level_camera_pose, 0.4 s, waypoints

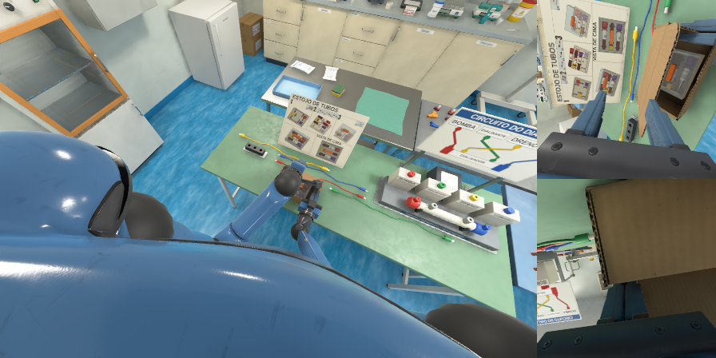R 232 799 355, 46 19 87, -88 0 47, 7. L 125 633 389, 31 69 65, -37 72 -58, 58. Base. Camera 1714, 0 88 48, 100 0 0
R558700339546519587412500547007 L531658347531569565463572442058 B500500500

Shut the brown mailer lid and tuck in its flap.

R557700339545519587411500546000 L534666345527581552463559428058
